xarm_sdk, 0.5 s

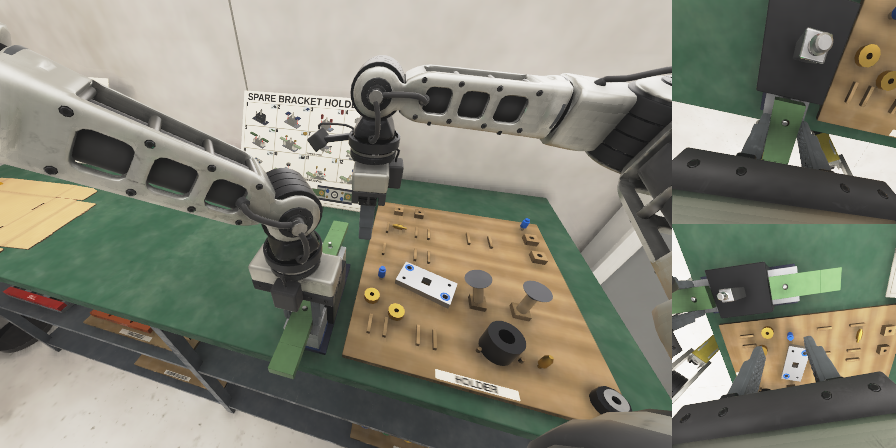R 427 -198 972, 0 -1 -100, 88 -48 0, 52. L 344 -56 889, 0 0 -100, -57 -82 0, 36. Base. Head -20 40. Camera 120 -29 1257, 72 -26 -65, -34 -94 0
right.set_servo_cartesian([427.4, -197.6, 972.0, 179.9, 0.3, 61.4])
right.set_gripper_position(400)
left.set_servo_cartesian([344.3, -56.4, 889.2, 180.0, -0.1, -34.6])
left.set_gripper_position(275)
base.move(0.0, 0.0, 0.0)
head.move(-20.0, 40.2)

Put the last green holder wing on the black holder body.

right.set_servo_cartesian([427.3, -197.5, 972.0, 179.8, 0.3, 61.4])
left.set_servo_cartesian([345.7, -57.1, 884.4, 180.0, -0.2, -34.6])
left.set_gripper_position(198)
